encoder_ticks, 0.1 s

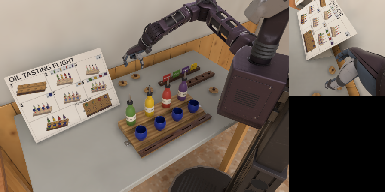R joints 111 31 -111 103 71 -58 67, 552 -41 201, 0 0 -100, 97 24 0, 67, tips 12 0 104, 20 79 105, 6 79 105, -8 34 55, -18 33 50. Torso joints 671. Base. Camera 62 672 766, 39 -64 -66, -86 -52 0
3313,2401,781,3221,2855,1393,2809,67,12,0,104,20,79,105,6,79,105,-8,34,55,-18,33,50,671,0,0,2048

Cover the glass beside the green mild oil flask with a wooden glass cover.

3256,2393,772,3088,2864,1450,2718,67,12,0,104,20,79,105,6,79,105,-8,34,55,-17,33,49,671,0,0,2048
